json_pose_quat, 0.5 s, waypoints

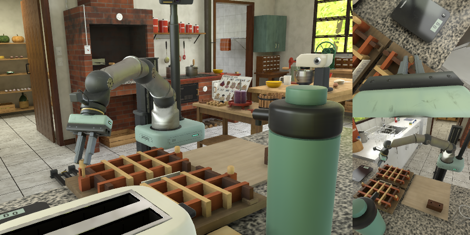R 580 -632 108, 34 -42 -84, -76 -65 2, 16. Base. Camera 1372 -896 395, -79 57 -22, 59 81 -3
{"arm": {"position": [0.580, -0.632, 0.108], "rotation": [0.125, 0.873, -0.398, 0.253], "gripper": 0.016}, "base": [0.000, 0.000, 0.000]}

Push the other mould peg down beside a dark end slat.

{"arm": {"position": [0.580, -0.632, 0.096], "gripper": 0.000}}
